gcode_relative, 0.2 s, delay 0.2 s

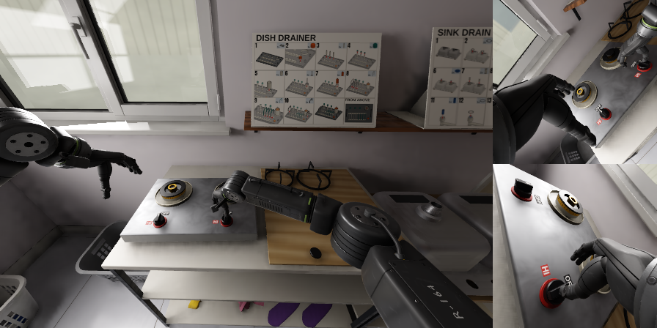R 520 210 886, 0 1 -100, 62 78 1, 49, tips 12 8 104, 20 70 106, 6 70 105, -8 34 55, -18 33 50. L 384 416 1087, 0 0 -100, -100 0 0, 81, tips 13 10 103, 18 -89 104, 3 -90 105, -11 -90 102, -24 -88 86. Base. Camera 135 22 1370, 81 19 -56, 23 -97 0

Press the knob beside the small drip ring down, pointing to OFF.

T1 G91 G1 X0.5 Y0.2 Z0.5 A0.0 B0.0 C0.0 S46.5
T1 M100 (thumb) 0.4 1.9 0.0
T2 G91 G1 X0.0 Y0.3 Z-0.1
